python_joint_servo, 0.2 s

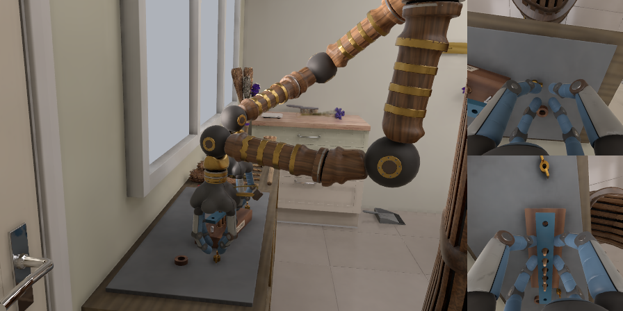R joints 24 54 -105 79 53 -72 -72, 611 -16 94, 1 -3 -100, -75 66 -3, 46, tips 0 -33 178, 33 1 178, 2 32 177, -33 -1 177. L joints -18 -1 19 96 0 -96 -21, 533 244 73, -1 0 -100, -94 35 1, 28, tips 0 23 179, 23 0 178, 0 -24 179, -24 0 179. Torso joints 697. Base. Camera 67 1138 568, 41 -88 -24, -90 -43 3
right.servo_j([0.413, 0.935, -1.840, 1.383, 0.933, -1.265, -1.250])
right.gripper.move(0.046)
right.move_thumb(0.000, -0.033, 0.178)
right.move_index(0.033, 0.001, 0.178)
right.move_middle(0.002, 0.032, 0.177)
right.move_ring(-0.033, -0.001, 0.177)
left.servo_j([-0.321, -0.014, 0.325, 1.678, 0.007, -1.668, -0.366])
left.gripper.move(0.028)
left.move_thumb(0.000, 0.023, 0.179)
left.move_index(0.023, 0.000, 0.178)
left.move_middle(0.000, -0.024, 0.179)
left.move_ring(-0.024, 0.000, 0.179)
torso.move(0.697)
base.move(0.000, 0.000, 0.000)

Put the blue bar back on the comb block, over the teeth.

right.servo_j([0.406, 0.924, -1.842, 1.360, 0.925, -1.247, -1.258])
right.gripper.move(0.031)
right.move_thumb(0.000, -0.029, 0.176)
right.move_index(0.026, -0.006, 0.175)
right.move_middle(-0.004, 0.027, 0.175)
right.move_ring(-0.027, 0.005, 0.175)
